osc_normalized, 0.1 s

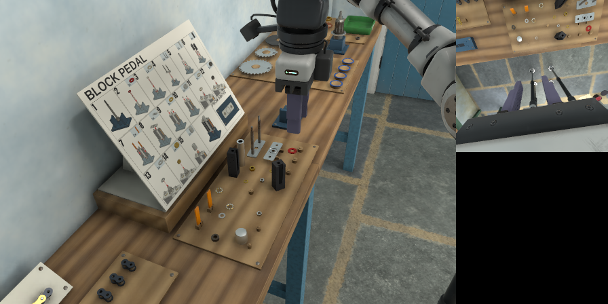R 509 111 299, 0 0 -100, 10 -100 0, 40. Camera 354 624 643, 39 -69 -61, -89 -45 -7

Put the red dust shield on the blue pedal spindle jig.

[0.042, -0.130, -0.068, 0.000, -0.001, 0.048, 0.37]
